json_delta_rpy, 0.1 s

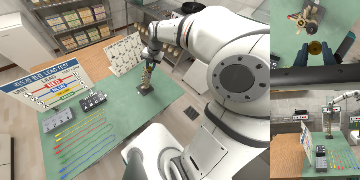R 301 473 323, 0 0 -100, 44 -90 0, 28. Base. Head 52 60. Camera -35 203 754, 31 40 -86, 79 -61 0

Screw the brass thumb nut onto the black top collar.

{"arm": {"position": {"x": 5.8, "y": 4.6, "z": 2.9}, "rotation": {"roll": -0.1, "pitch": 0.1, "yaw": -0.1}, "grip": 0.00}}
